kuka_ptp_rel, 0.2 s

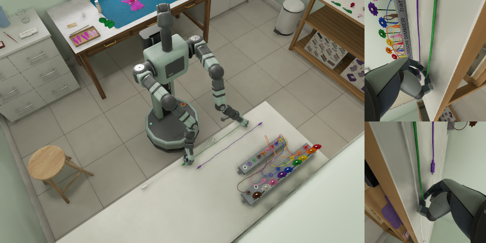R joints 99 0 23 76 55 22 -20, 600 -260 2, 1 -65 -76, 100 0 1, 0, tips 14 29 91, 16 44 92, 6 36 55, -8 34 50. L joints 102 -12 6 77 45 11 -8, 600 258 3, -1 66 -75, -100 -1 0, 0, tips 14 -31 90, 18 -46 92, 5 -37 57, -9 -34 51. Torso joints 682. Base. Camera 1102 -589 1570, -43 27 -86, 58 82 -3

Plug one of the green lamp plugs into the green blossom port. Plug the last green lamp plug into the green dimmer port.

R: GRIP(0.6)
L: SET_middle({middle_x 0.0, middle_y 0.0, middle_z -2.4})
L: SET_ring({ring_x 0.0, ring_y 0.1, ring_z -2.2})
